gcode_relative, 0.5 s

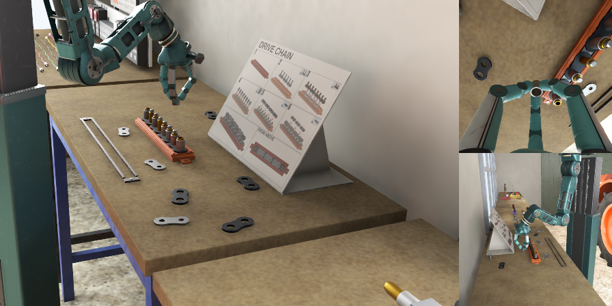R 462 -65 90, 2 -3 -100, -79 62 -4, 17, tips 0 -14 152, 15 9 152, -16 9 152. Base. Camera -903 -1024 551, 81 46 -35, 51 -86 4

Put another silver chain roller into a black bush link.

G91 G1 X-59.3 Y31.6 Z1.4 A0.5 B0.7 C3.0 S2.1
